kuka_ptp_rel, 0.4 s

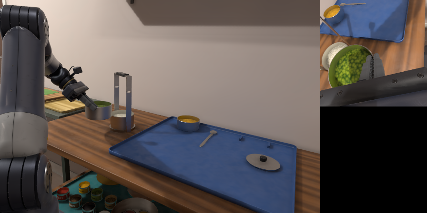R joints -48 36 73 -44 93 118, 468 218 138, 32 -68 -66, -90 -44 2, 4. Torso joints 376. Base. Camera -133 -445 401, 83 49 -28, 52 -85 5

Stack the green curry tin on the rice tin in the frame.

PTP_REL {A1 -0.37, A2 0.94, A3 -1.95, A4 -0.17, A5 -0.03, A6 -1.09}
GRIP(0.2)
